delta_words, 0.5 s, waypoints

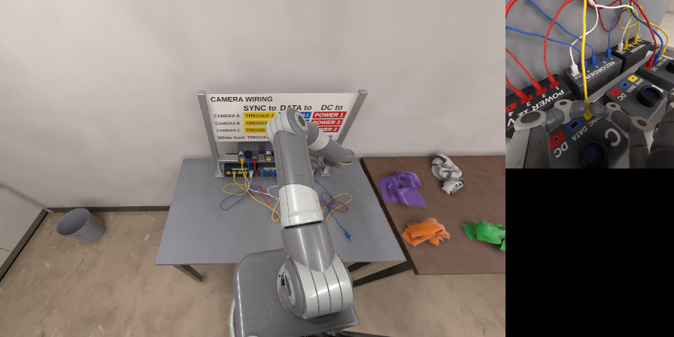R 240 816 680, -53 70 48, -76 -64 9, 3, tips 0 -17 160, 30 127 155, 0 10 160, -30 126 155. Base. Camera 988, 0 79 62, 100 0 0

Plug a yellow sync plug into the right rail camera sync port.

R left 1 away 13 tipaway 0 close 3t500520486i500500500m500472479r500500500 B501500500
